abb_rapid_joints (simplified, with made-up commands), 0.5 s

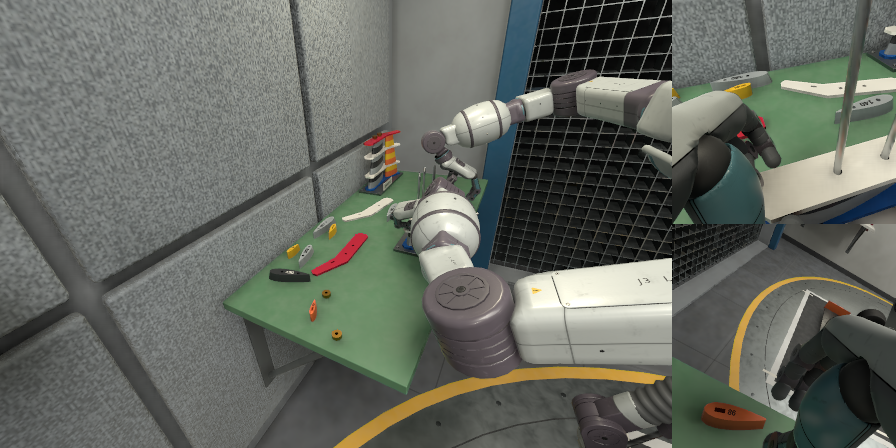R joints 123 83 -116 93 100 -108 -155, 456 -664 897, -3 -10 -99, -97 24 0, 33, tips 21 31 153, 33 85 154, 9 84 154. L joints 94 1 -90 92 34 -60 94, 628 -399 882, -11 -43 -89, -97 25 0, 35, tips 24 -20 140, 24 -96 141, 8 -55 92. Torso joints 456. Base. Camera 587 525 1422, 28 -83 -49, -96 -28 -8
T_ROB_R: MoveAbsJ [123.0,82.8,-115.8,92.7,99.8,-107.8,-154.8], v10, fine, tool0;
T_ROB_R: g_MoveTo 33.0;
T_ROB_R: Set_thumb [21.4,31.2,153.4];
T_ROB_R: Set_index [33.5,84.9,154.4];
T_ROB_R: Set_middle [9.3,84.4,154.1];
T_ROB_L: MoveAbsJ [93.9,1.3,-89.8,91.6,33.6,-60.5,93.8], v10, fine, tool0;
T_ROB_L: g_MoveTo 34.5;
T_ROB_L: Set_thumb [23.5,-20.2,139.6];
T_ROB_L: Set_index [23.6,-95.6,141.3];
T_ROB_L: Set_middle [8.4,-54.7,92.5];
Set_torso [455.9];
Set_base [0.0,0.0,0.0];

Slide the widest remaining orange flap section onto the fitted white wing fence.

T_ROB_R: MoveAbsJ [120.9,85.1,-116.4,97.3,88.8,-106.6,-166.5], v80, fine, tool0;
T_ROB_R: g_MoveTo 32.8;
T_ROB_R: Set_thumb [21.7,31.0,152.9];
T_ROB_R: Set_index [33.5,85.1,154.4];
T_ROB_R: Set_middle [9.3,84.6,154.2];
T_ROB_L: g_MoveTo 34.6;
T_ROB_L: Set_thumb [23.4,-20.1,139.6];
T_ROB_L: Set_index [23.5,-95.7,141.2];
T_ROB_L: Set_middle [8.1,-54.9,92.1];
Set_base [-0.1,-0.1,0.0];
